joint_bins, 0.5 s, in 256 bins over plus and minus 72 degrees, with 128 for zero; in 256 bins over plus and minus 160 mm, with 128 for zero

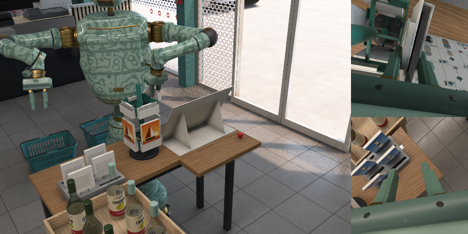R joints 103 63 -100 111 -132 81 29, 520 -316 1145, 48 0 -88, 0 -100 0, 40. L joints 97 52 -101 124 -106 96 -109, 322 187 1082, -25 -12 -96, -52 85 3, 27. Torso joints 438. Base. Camera 1939 118 1772, -89 9 -46, 12 99 -3

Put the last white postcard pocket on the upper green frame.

128 128 128 128 128 128 128 94 127 122 126 123 127 130 129 50 128 128 128 128
